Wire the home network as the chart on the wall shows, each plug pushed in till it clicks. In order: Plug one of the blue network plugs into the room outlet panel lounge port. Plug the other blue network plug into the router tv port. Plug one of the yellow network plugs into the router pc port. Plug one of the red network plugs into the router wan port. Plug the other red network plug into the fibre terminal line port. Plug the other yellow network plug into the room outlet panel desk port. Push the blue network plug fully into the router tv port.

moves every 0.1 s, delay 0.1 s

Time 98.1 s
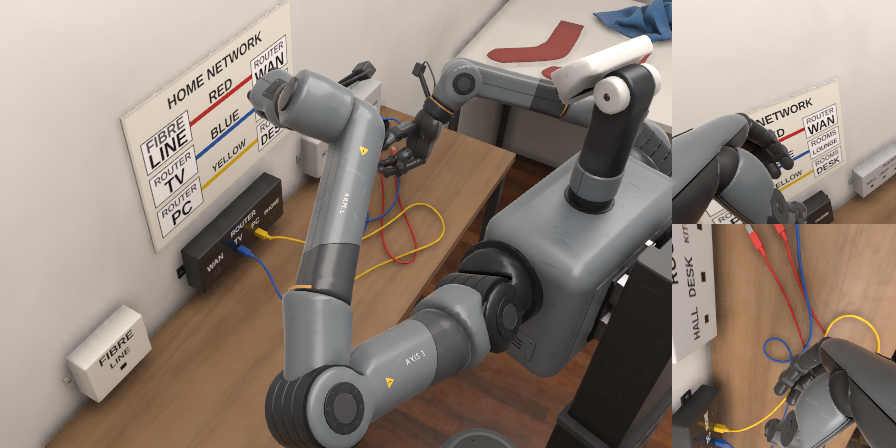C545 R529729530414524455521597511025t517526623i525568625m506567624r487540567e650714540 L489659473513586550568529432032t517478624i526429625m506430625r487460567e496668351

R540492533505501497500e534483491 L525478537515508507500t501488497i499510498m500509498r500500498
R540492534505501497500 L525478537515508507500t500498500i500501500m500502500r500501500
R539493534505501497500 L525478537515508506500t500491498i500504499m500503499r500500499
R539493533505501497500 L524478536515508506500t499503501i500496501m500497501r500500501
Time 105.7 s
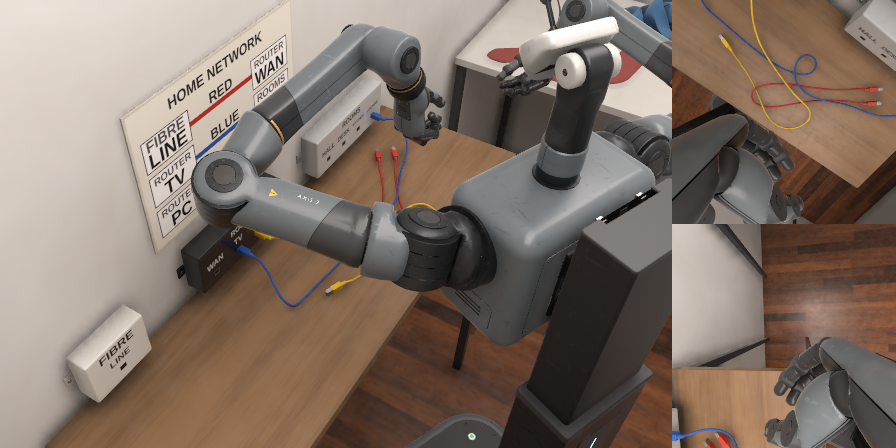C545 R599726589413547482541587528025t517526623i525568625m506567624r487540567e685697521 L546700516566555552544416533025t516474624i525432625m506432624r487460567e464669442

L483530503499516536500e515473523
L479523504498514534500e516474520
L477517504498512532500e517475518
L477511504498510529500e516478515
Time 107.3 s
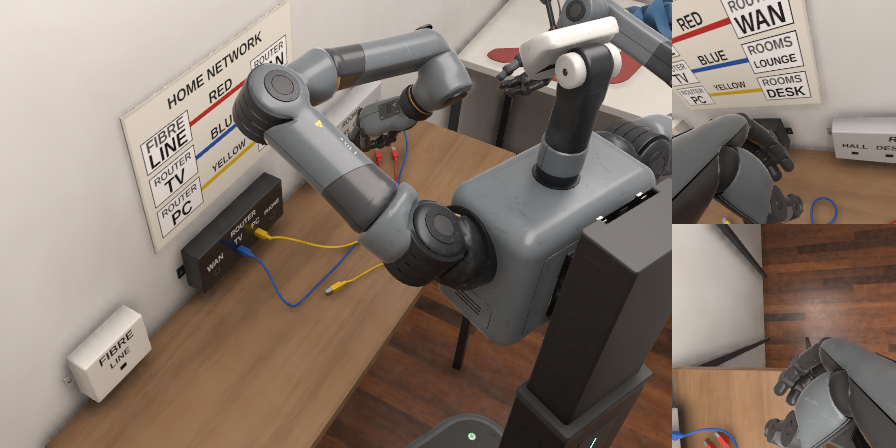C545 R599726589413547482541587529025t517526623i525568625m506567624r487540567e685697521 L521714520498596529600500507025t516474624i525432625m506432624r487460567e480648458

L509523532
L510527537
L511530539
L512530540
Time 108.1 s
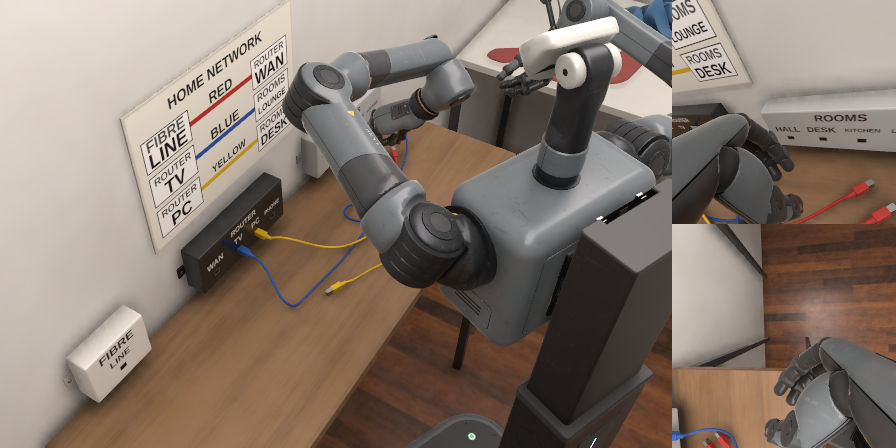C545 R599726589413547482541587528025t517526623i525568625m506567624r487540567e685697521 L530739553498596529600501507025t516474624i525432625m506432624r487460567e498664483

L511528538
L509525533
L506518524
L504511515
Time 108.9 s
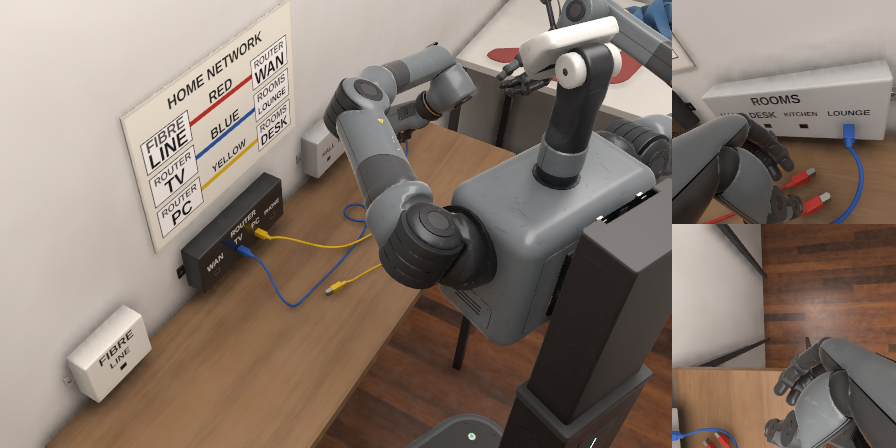C545 R599726589413547482541587528025t517526623i525568625m506567624r487540567e685697521 L535751569498596529600500506025t516474624i525432625m506432624r487460567e511676491

L496505501498500500500
L491511503496500500500
L486516504495499500500
L484519504495499500500
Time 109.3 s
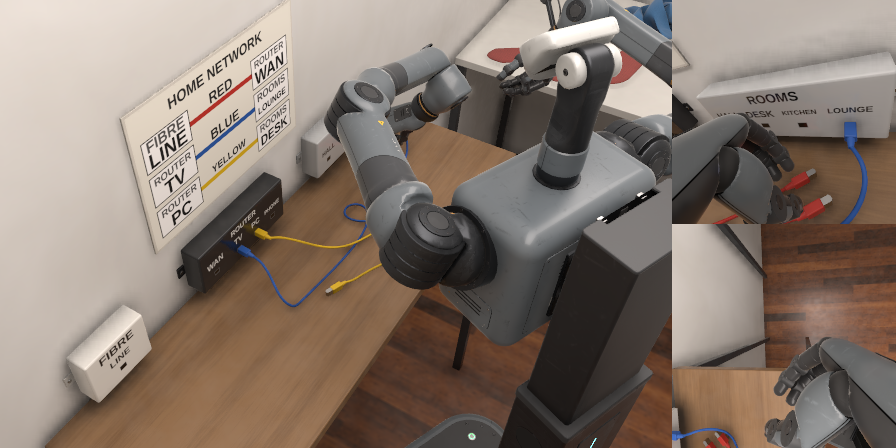C545 R599726589413547482541587528025t517526623i525568625m506567624r487540567e685697521 L531755570498597525600501507025t516474624i525432625m506432624r487460567e511679492

L486519503496499500500
L490517502497499500500
L495514502
L499512500499500500500
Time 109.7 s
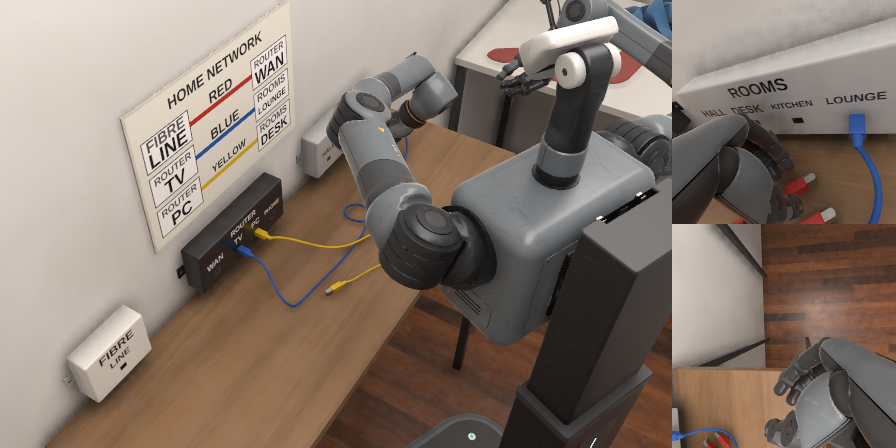C545 R599726589413547482541587528025t517526623i525568625m506567624r487540567e685697521 L527763571497598520600501508025t516474624i525432625m506432624r487460567e513684492

L499508500
L499505500
hold
hold
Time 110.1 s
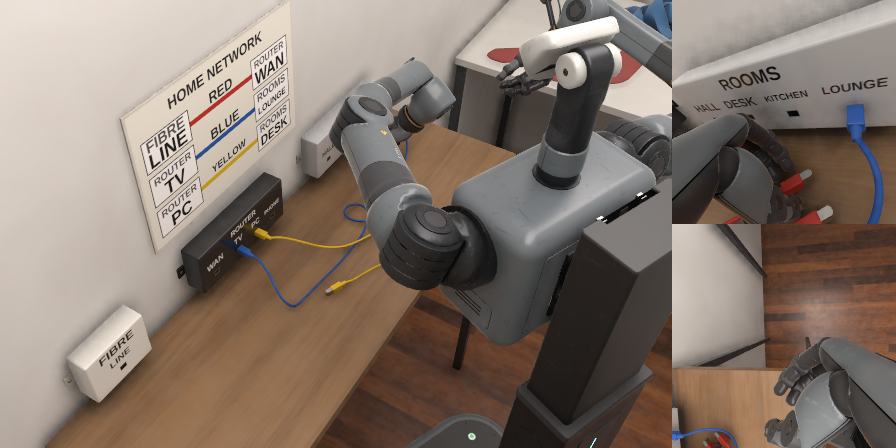C545 R599726589413547482541587528025t517526623i525568625m506567624r487540567e685697521 L526765571497598519600501508025t516474624i525432625m506433624r487460567e513685492

Lt500496500i500502500m500501501
Lt500494500i500505500m500503501
Lt500494500
Lt500494500i500505500m500504501
Lt500495500i500505500m500504500
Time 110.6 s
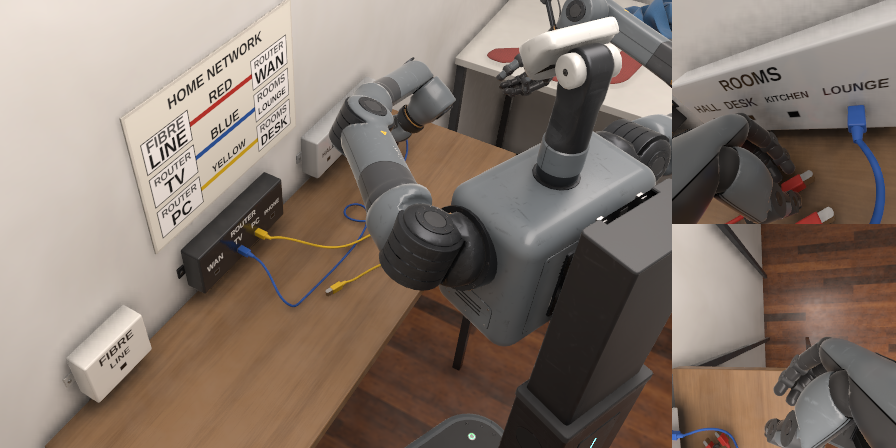C545 R599726589413547482541587528025t517526623i525568625m506567624r487540567e685697521 L526765571497598519600502508016t517469624i525437625m506435624r487460567e513685492

Lt500495500i500505500m500505500
Li500505500m500505500
Lt500500499i500500499
Li500500499m500504500
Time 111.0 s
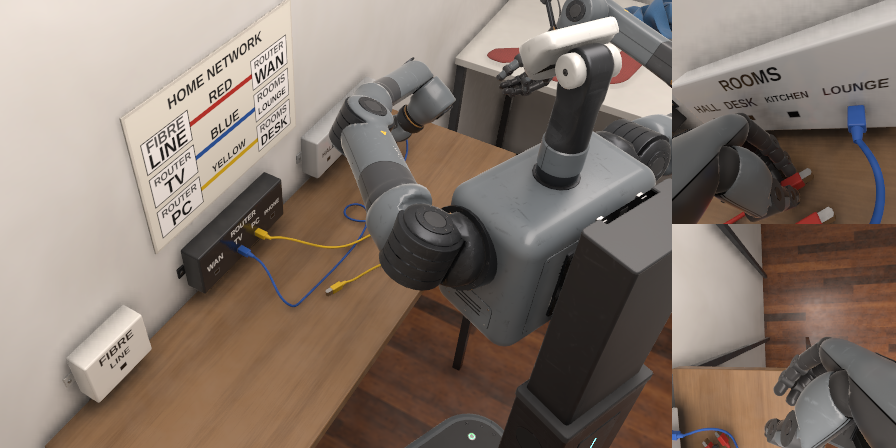C545 R599726589413547482541587528025t517526623i525568625m506567624r487540567e685697521 L526765571497598519600502508009t516466624i525440625m506440624r487460567e513685492

Lt501492498i500505499m500501500
Lt502481495i499510498m500505498r500500498
Lt503473490i499514496m500509496r500500497
Lt504472489i499515495m500511495
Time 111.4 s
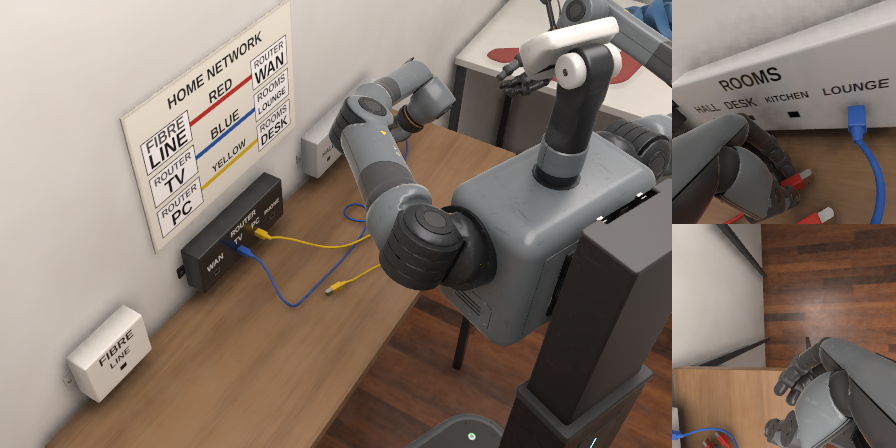C545 R599726589413547482541587528025t517526623i525568625m506567624r487540567e685697521 L526765571497598519600502508006t516464624i525441625m506441624r487460566e513685492

Li499516494r500500497
Lr500500497
Lt504474489m500512494
Lr500500497
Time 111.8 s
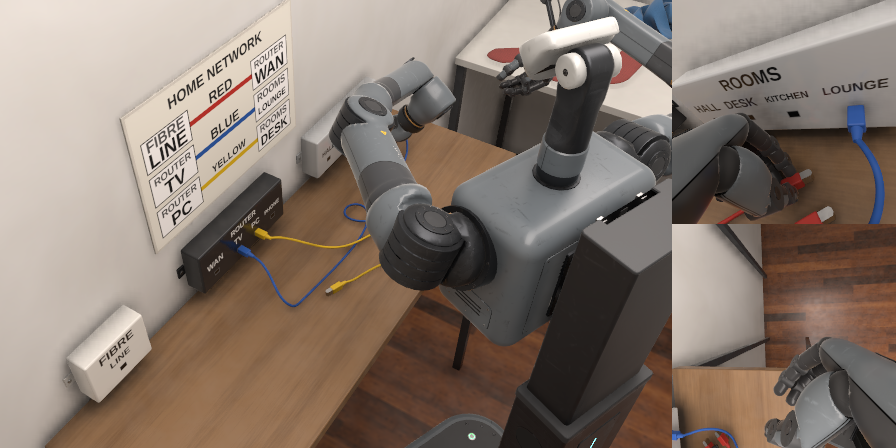C545 R599726589413547482541587528025t517526623i525568625m506567624r487540567e685697521 L526765571497598519600501508005t516463624i525441625m506441624r487460562e513685492

hold
L503497499
L504491497m500511495r500499497
L502484493500500498500t504477491i499514495m500510496
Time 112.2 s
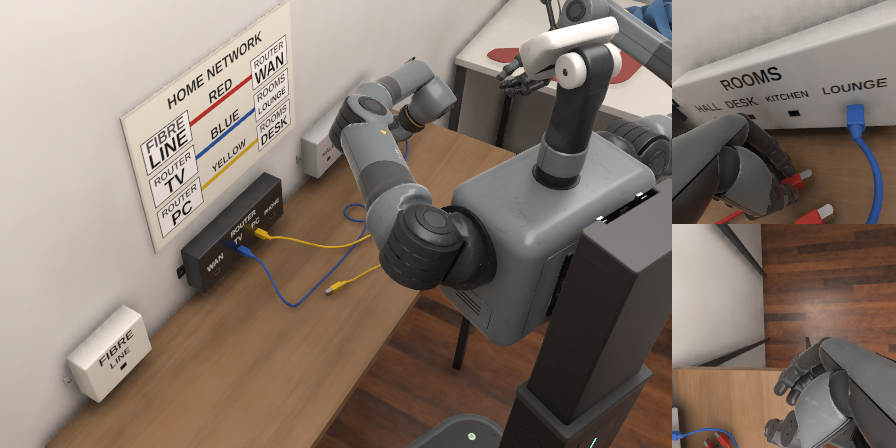C545 R599726589413547482541587528025t517526623i525568625m506567624r487540567e685697521 L527763571497598519600501508005t515463624i525441625m506441624r487459559e513684492

L499480488500500497500t504482493i499512495m500508496
L495480478500499494500t504481493i499513495r500499499
L490481467500498490500t505478491i499514494m500510495
L486481459500498487500t505475490i499515494m500511495r500499499
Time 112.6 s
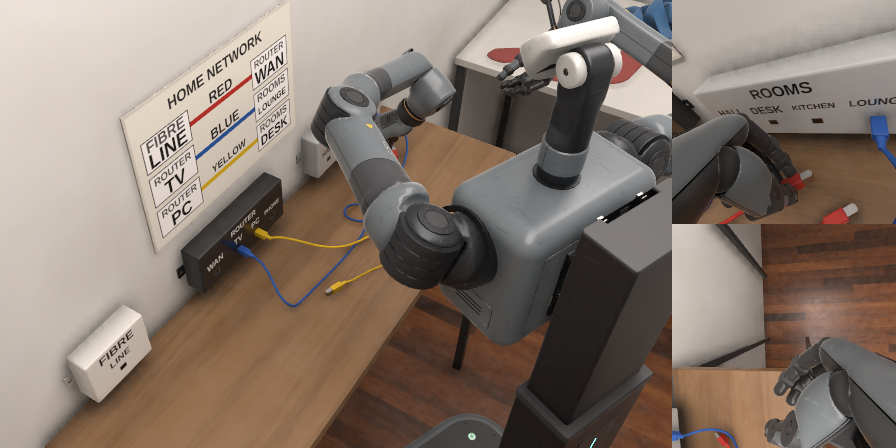C545 R599726589413546482541587528025t517526623i525568625m506567624r487540567e685697521 L526755562506598520599492509006t516463624i525441625m506441624r487458557e500676487

L484482454500497486500t505474489
L484483452500497485500
L484483451500498485500
L484483452500498486500
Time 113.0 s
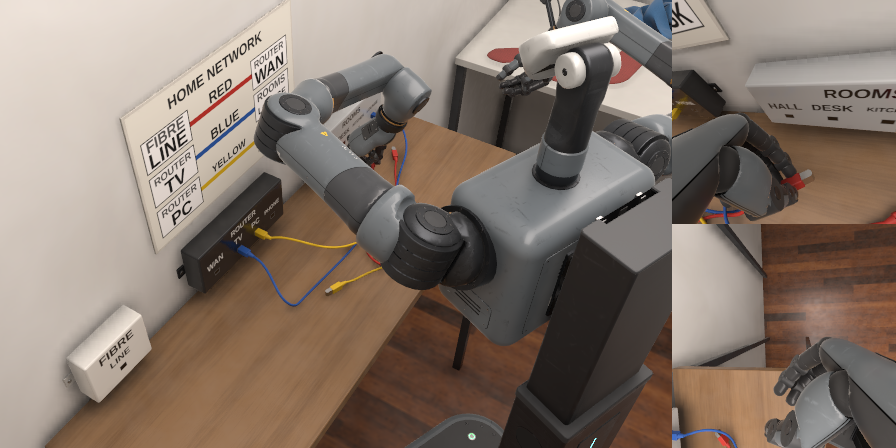C545 R599726589413546482541587528025t517526623i525568625m506567624r487540567e685697521 L520748542526594522595471513005t516463624i525441625m506441624r486457556e478671469

L484484452500498486500
L484485452500498485500
L483485452500498485500
L482487453500496485500
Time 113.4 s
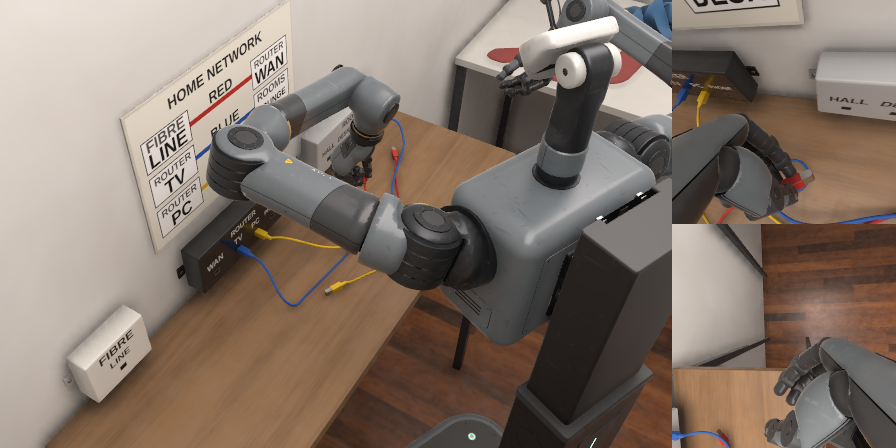C545 R599726589413546482541587528025t517526623i525568625m506567624r487540567e685697521 L513741521544586524586452515005t516463624i525441625m506441624r486457556e464669443

L482490455500495484500
L482493457501493484500
L481496459502492484500
L480498460503491484500
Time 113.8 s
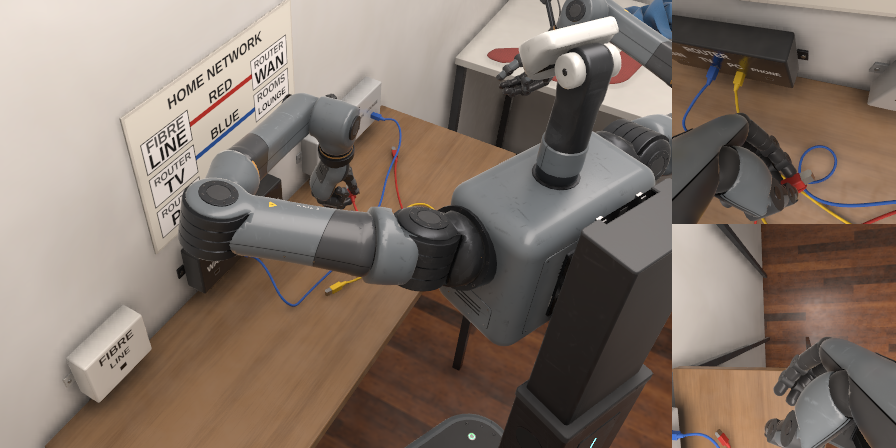C545 R599726589413546482541587528025t517526623i525568625m506567624r487540567e685697521 L506737503560573532571433522005t516463624i525441625m506441624r486457556e462669413

L480499461503491485500
L480500461503490485500
L481500461504490484500
L481500460505491484500
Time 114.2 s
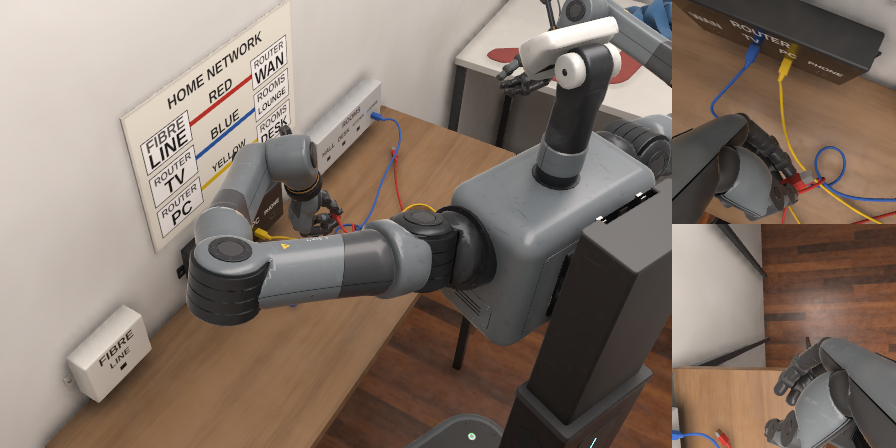C545 R599726589413546482541587528025t517526623i525568625m506567624r487540567e685697521 L498736486570556545549417527005t516463624i525441625m506441624r486457556e472665386

L481500461505491485500
L481501461506490486500e540489463
L481501461507490486500t505478491m500510495e539493468
L481502463507490487500t505482494i499512496m500508497
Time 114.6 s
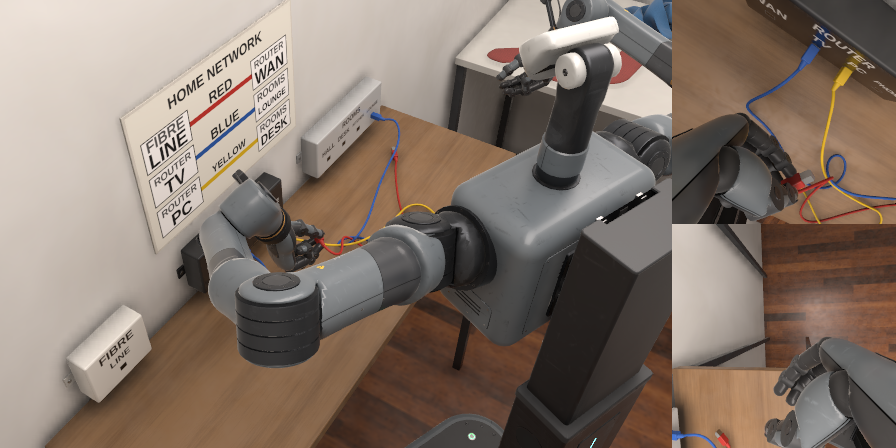C545 R599726589413546482541587528025t517526623i525568625m506567624r487540567e685697521 L491735470572535560526406524005t516463624i525441625m506441624r486457556e490660369

L481505466507489488500t505479492i499514495m500509496
L481511472507487490500t505482493i499512495m500508496
L481517478506486491500
L481522483505485493500
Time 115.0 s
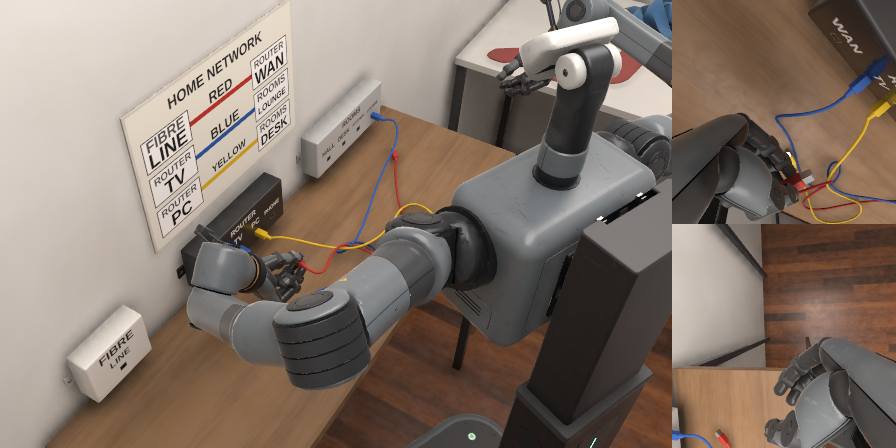C545 R599726589413546482541587528025t517526623i525568625m506567624r487540567e685697521 L482739458563517576507402517006t517464624i525441625m506442624r486457556e498659363

L480525487505484495500
L482525490504484496500t504480493i499513496
L484522491504486496500t504478492i499514495m500508496e494503502
L489516493503489497500t504475490i499516494m500509495e495500503
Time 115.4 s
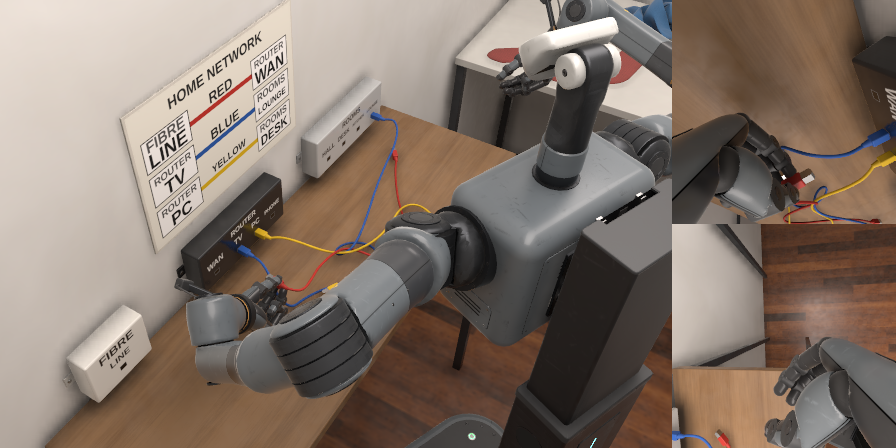C545 R599726589413547482541587528025t517526623i525568625m506567624r487540567e685697521 L474749454545507589496401510006t517463624i525441625m506442624r486457556e497661363

L493511495501493499500t504474489m500510495e497500502
L497505498t504477491i499515494m500509496e499500500
L499501499500499500500t504482494i499513495m500507497e499498501
Le500499500
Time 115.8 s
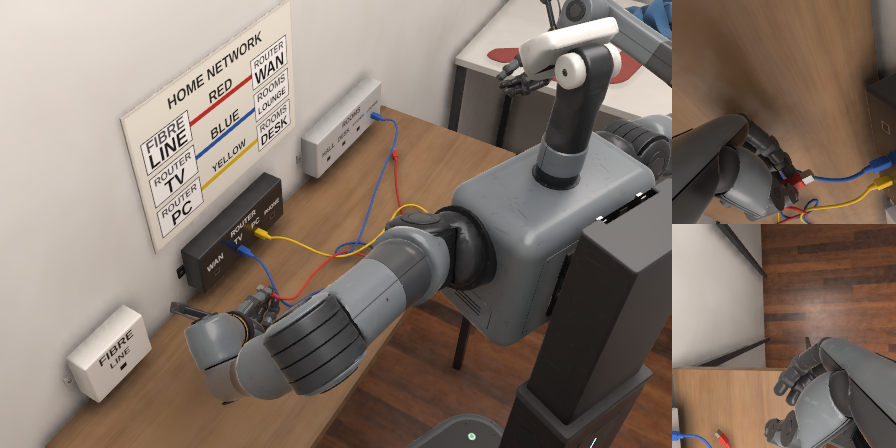C545 R599726589413547482541587528025t517526623i525568625m506567624r487540567e685697521 L472752452539506592495400508006t516463624i525441625m506442624r486457556e496661364

L500500500
hold
L499500500
L494501503
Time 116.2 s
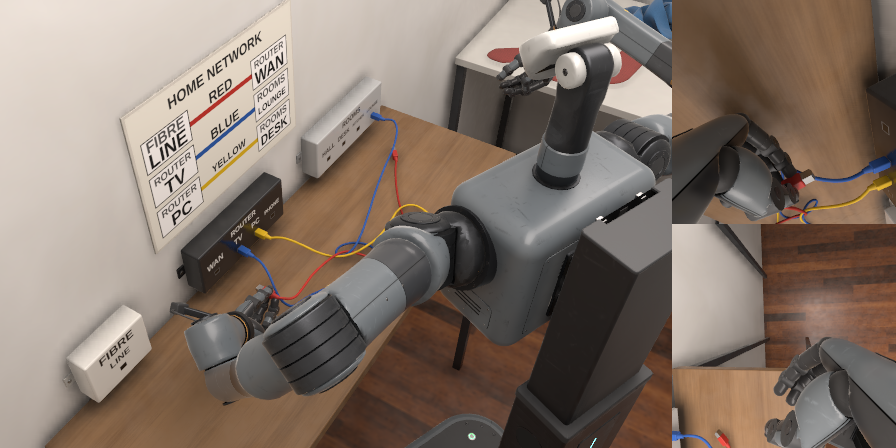C545 R599726589413547482541587528025t517526623i525568625m506567624r487540567e685697521 L472752452539506592494401508006t516464624i525441625m506442624r486457556e496661364

L487502507e486500509
L480503511500501501500
L475504513
L475504513500501501500
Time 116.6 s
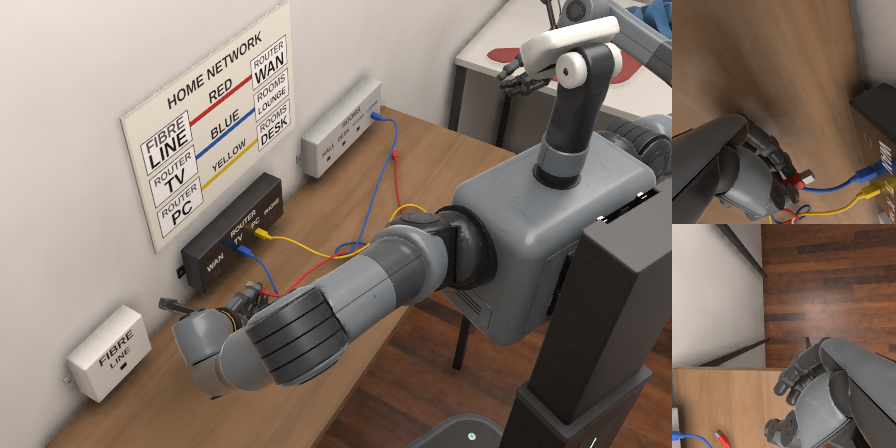C545 R599726589413547482541587528025t517526623i525568625m506567624r487540567e685697521 L464753457540506592495400509006t516464624i525441625m506442624r486457556e489662368

L477503512
L481502510
L485501509500500500500
L488501507
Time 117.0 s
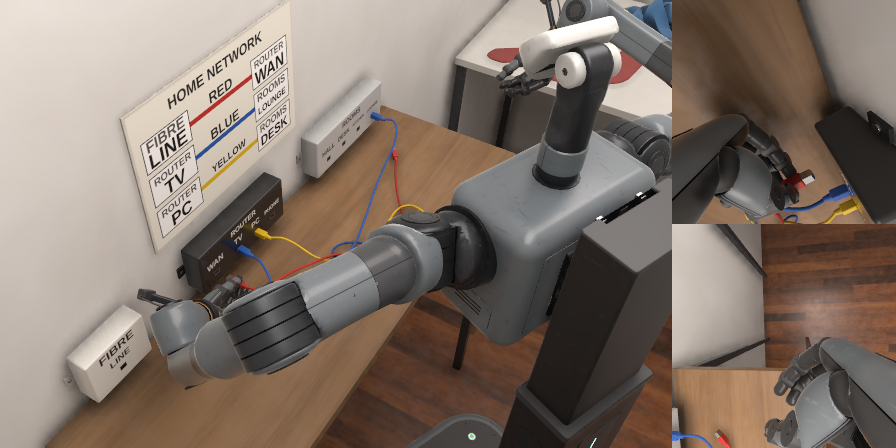C545 R599726589413547482541587528025t517526623i525568625m506567624r487540567e685697521 L455754461541506591496400509006t516464624i525441625m506442624r486457556e482665373

L490500505
L492500504
L494500504
L495500503
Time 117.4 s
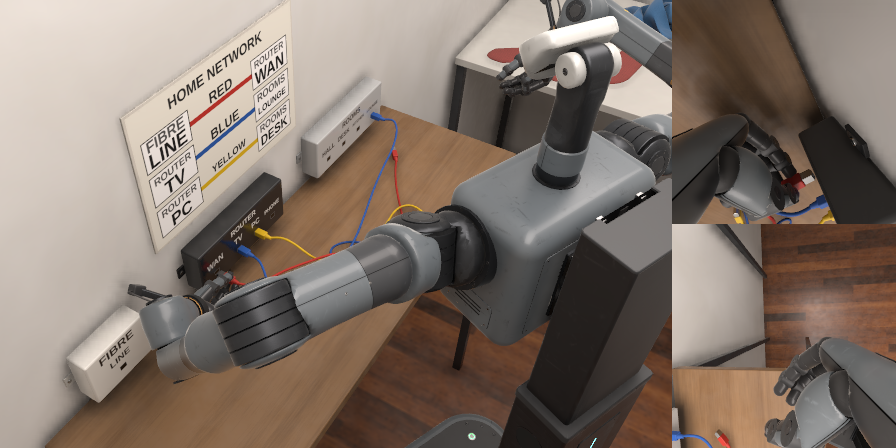C545 R599726589413547482541587528025t517526623i525568625m506567624r487540567e685697521 L452754463541506591496400509006t516464624i525441625m506442624r486457556e480666375

L495500503
L495500503
L496500502
L496500502t504479492i499514494
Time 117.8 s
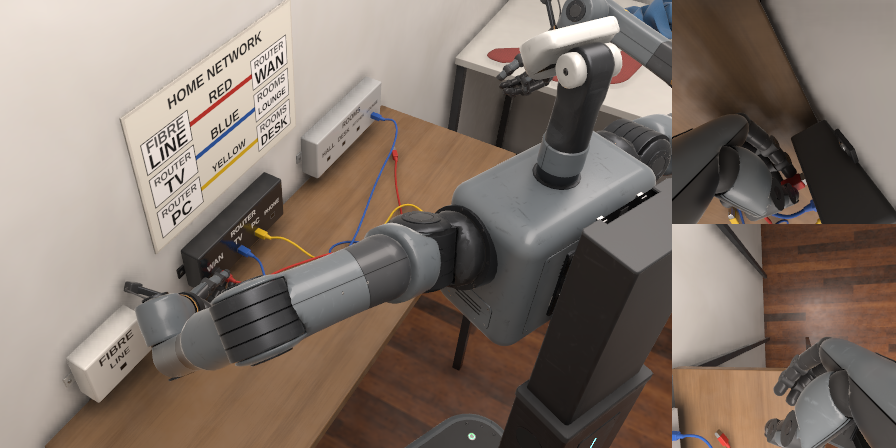C545 R599726589413546482541587528025t517526623i525568625m506567624r487540567e685697521 L450754464541506591496400509006t516464624i525441625m506442624r486457556e478666376

Lt505477491i499516494m500509496
Lt505474489i499517493m500510495
hold
hold
L495499502t507469486i498520491m500513494
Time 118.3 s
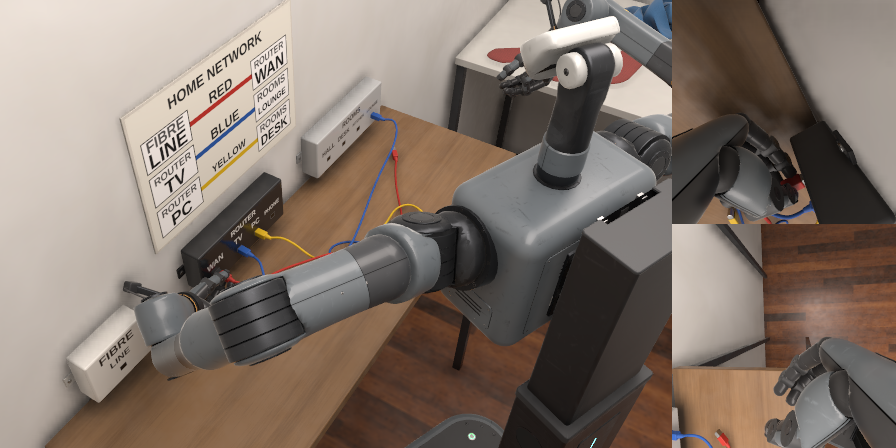C545 R599726589413546482541587528025t517526623i525568625m506567624r487540567e685697521 L450755465541506591496400509005t515463624i525442625m506442624r486457556e478666376

L493498503t507467484m500514493
L493497503i498521490
L492496503
L490496504
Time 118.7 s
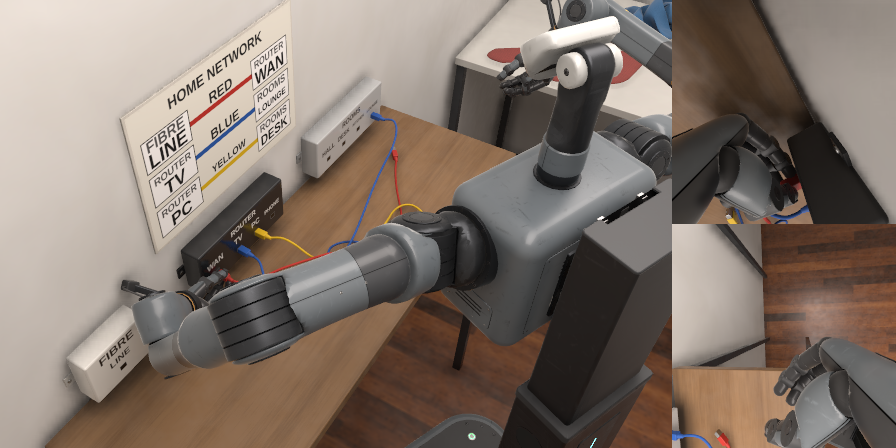C545 R599726589413546482541587528025t517526623i525568625m506567624r487540567e685697521 L449754465541506591496401509005t516463624i525441625m506442624r486457556e478667377

L489496505t506466483i498519492
L489496507
L490497508
L490497509
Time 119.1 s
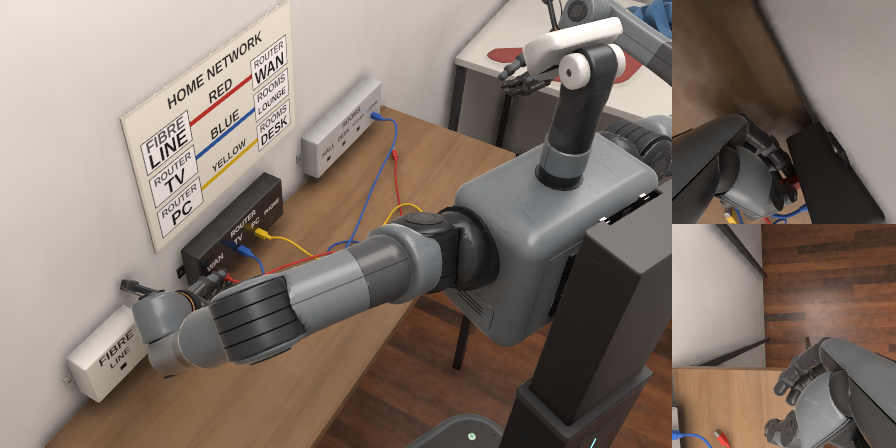C545 R599726589413546482540587529025t517526623i525568625m506567624r487540567e685697521 L449754465540506591495401509005t515462623i525440625m506441624r486457556e477667377

hold
L490497508
L489497507
hold
hold
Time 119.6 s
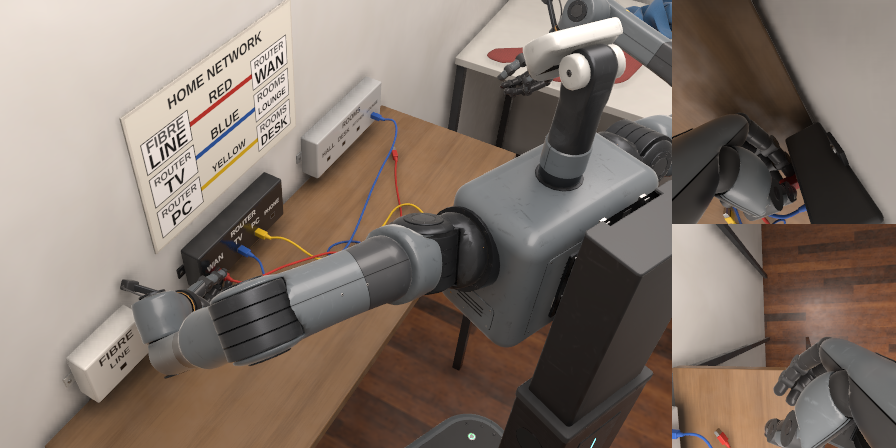C545 R599726589413546482540587529025t517526623i525568625m506567624r487540567e685697521 L449754465540506591495400509005t515461623i525440625m506440624r486457556e477667377

hold
L491497505
L492497503
L493497502
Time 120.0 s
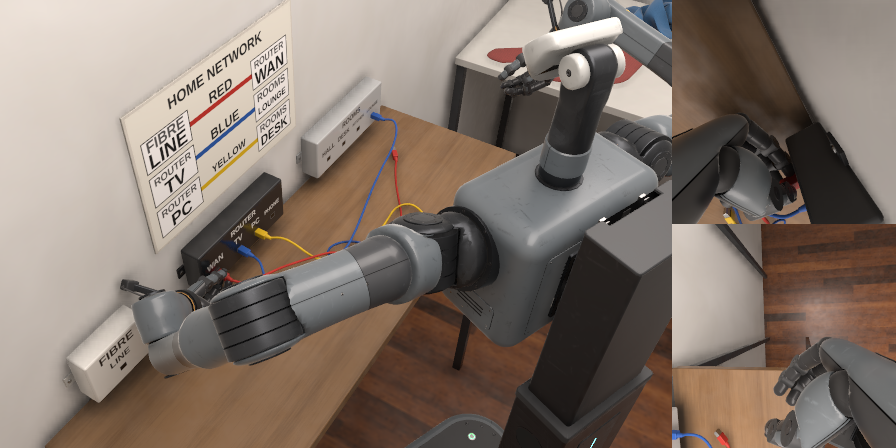C545 R599726589413546482541587529025t517526623i525568625m506567624r487540567e685697521 L449754465540506591496400509005t515461623i525440625m506440624r486457556e478667377

L493497501
L490496501
R497500501 L488496502
L487496504
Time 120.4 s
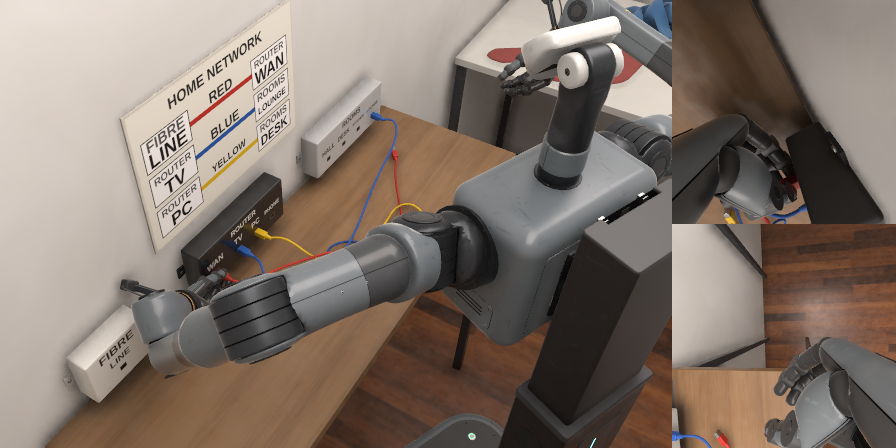C545 R599726589413546482540587528025t517526623i525568625m506567624r487540567e685697521 L449754465540506591496400509005t515461623i525439625m506440624r486457556e478667377

L486496505
L487496506
R497501501 L488496508
L489496510
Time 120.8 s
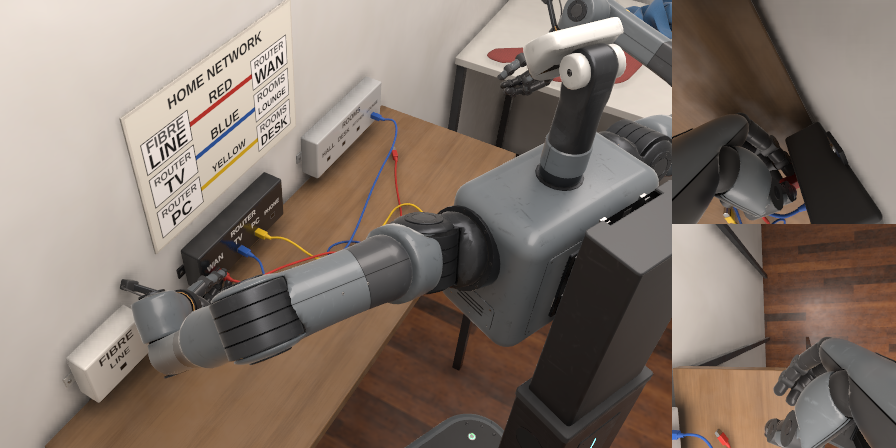C545 R599726589413546482540587529025t517526623i525568625m506567624r487540567e685697522 L449754465540506592495400509005t515461623i525439625m506440624r486457556e478667377

R498501502 L490496511
R498502502
L489496509
L490496507
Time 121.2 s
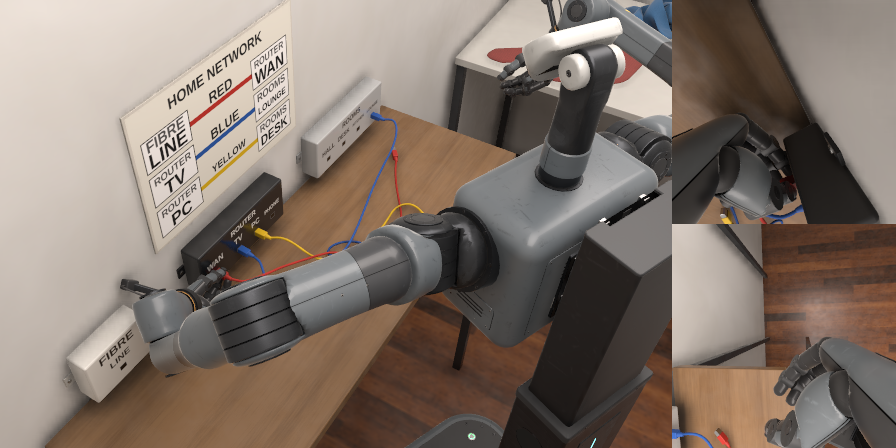C545 R599726589413546482540587529025t517526623i525568625m506567624r487540567e685697522 L448754466538506592496400509005t515461623i525439625m506440624r486457556e478667377

R499501502 L489496505
hold
R497501502 L489496505
hold
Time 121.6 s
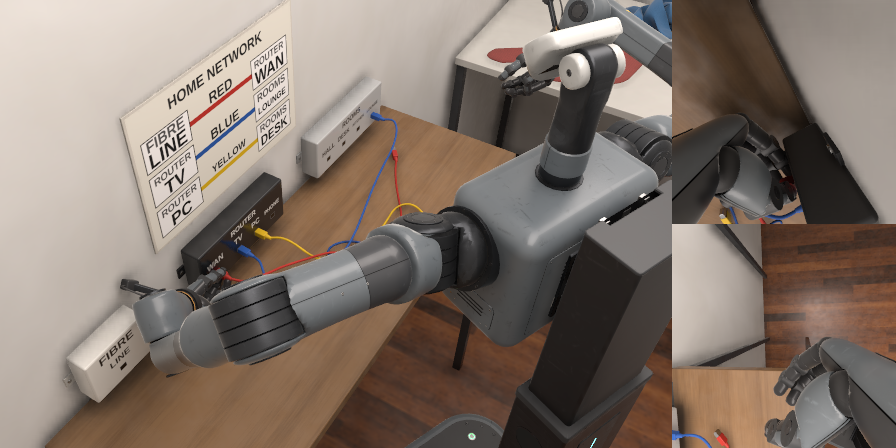C545 R599726589413546482540587529025t517526623i525568625m506567624r487540567e685697521 L448754466538506592496400508005t515461623i525439625m506440624r486457556e478667377

hold
L492497504
L494498503
R497501502 L497499501
L499500499
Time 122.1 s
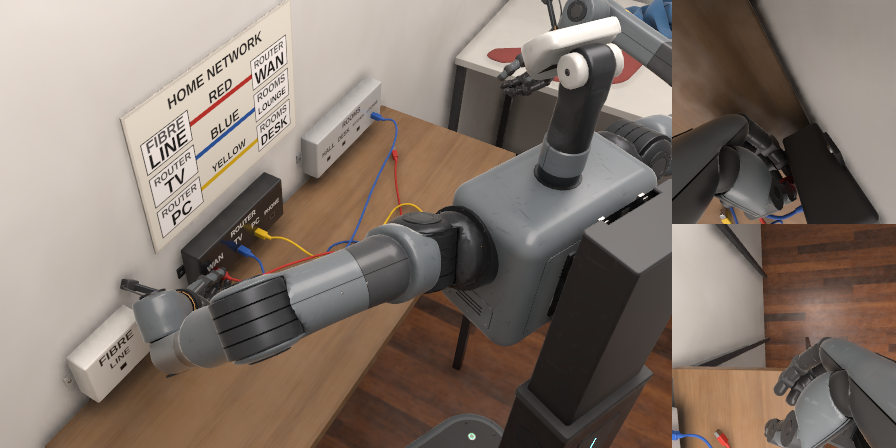C545 R599726589413546482541587528025t517526623i525568625m506567624r487540567e685697521 L448754466539506592496400508005t515461623i525439625m506440624r486457556e478666377

L501501498500502500500
R499500500 L502501497
Lt505470485i498519492m500514493
Lt504475489i499516494m500512495
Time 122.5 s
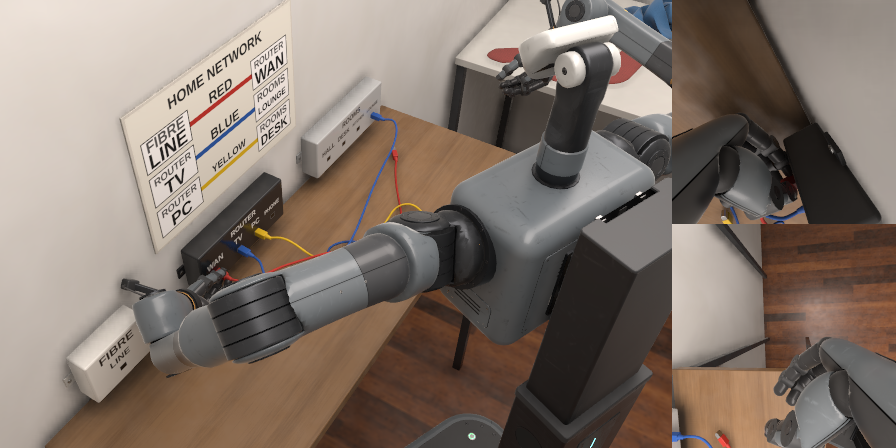C545 R598726589413547482541587528025t517526623i525568625m506567624r487540567e685697521 L448754466540506592497400508005t516461623i525440625m506440624r486457556e478666377

Lt504472487i499518493m500513494
Lt505469484i498519492m500515493
Lt505467483i498520492m500515492
L500500498
L499500499t504474489i499515495m500512495
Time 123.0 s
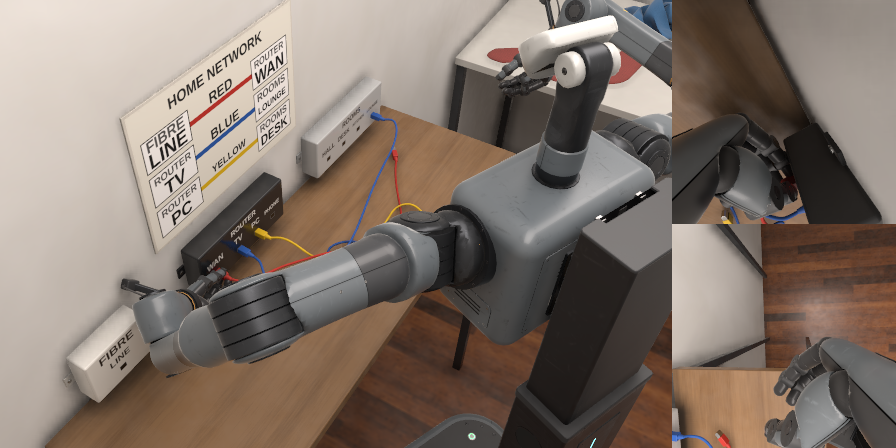C545 R598726589413547482541587528025t517526623i525568625m506567624r487540567e685697522 L448754466540506592497400508005t516461623i525440625m506441624r486457556e478666377

L499500499t501491497i500505498m500504498
R500499499 L499500499t500501500i500499500m500499500
R501499500 L499500500t500501500i500499500m500499500
R501500500 Lt500502500i500498500m500498500
